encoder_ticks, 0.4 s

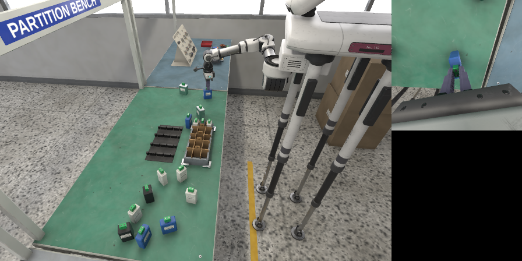R joints 85 101 -101 105 -82 77 -6, 653 -271 93, 0 0 -100, 42 -91 0, 13. Torso joints 650. Base. Camera 320 1067 852, 24 -73 -64, -96 -29 -2
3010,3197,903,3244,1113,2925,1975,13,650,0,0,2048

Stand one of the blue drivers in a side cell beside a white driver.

3014,3211,921,3245,1131,2939,1972,0,650,0,0,2048
